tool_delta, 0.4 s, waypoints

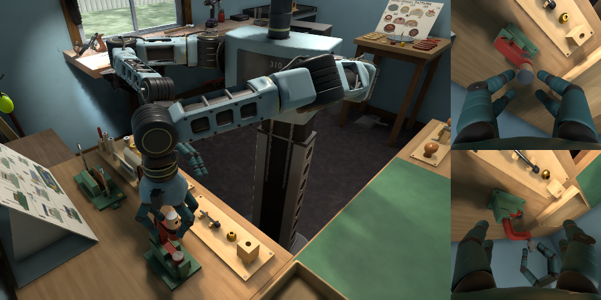R -120 464 545, 22 77 -60, 93 -35 -11, 112, tips 19 -66 131, 19 66 131, -19 66 131, -19 -66 131. L -114 461 399, 0 100 0, 99 0 -11, 33, tips 18 25 131, 19 -25 131, -19 -24 131, -19 24 131. Base. Camera 657, 0 57 82, 100 0 0

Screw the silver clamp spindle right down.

R500500500t500500500i500500500m500500500r500500500 L500502501500500487501i500500500m500501500r500500500 B500500500
